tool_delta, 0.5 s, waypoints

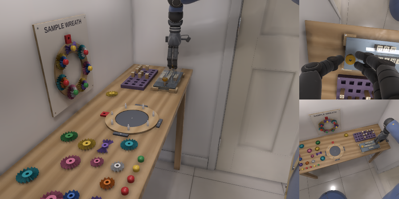R 136 406 1263, 1 100 0, -25 0 -97, 28, tips 0 -26 177, 15 24 178, -15 24 178. Base. Camera 478, 0 45 89, 100 0 0

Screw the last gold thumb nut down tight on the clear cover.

R497501500500500393499t500500500i500500500m500500500 B500500500
